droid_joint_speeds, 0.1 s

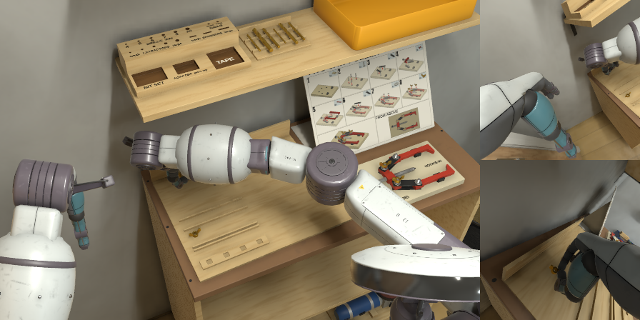R joints 134 -14 -100 45 74 -109 124, 874 192 44, 0 0 -100, 33 -94 0, 0, tips 24 48 133, 28 67 135, 9 55 79. L joints 146 80 -72 106 88 -92 26, 644 495 317, 0 0 -100, -100 0 0, 119, tips 22 14 152, 30 -130 154, 6 -130 154. Torso joints 282. Base. Camera -136 444 1195, 64 -26 -72, -40 -92 -2

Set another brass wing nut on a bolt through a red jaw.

[0.10, 0.05, 0.09, 0.06, 0.01, -0.10, -0.03, 1.00, 0.000, 0.000, 0.000, 0.000, 0.000, 0.000, 0.000, 0.000, 0.000, 0.00, 0.00, 0.00, 0.01, 0.00, 0.00, 0.00, 0.00, 0.000, 0.000, 0.000, 0.000, 0.000, 0.000, 0.000, 0.000, 0.000, 0.000, 0.000, 0.000, 0.00]
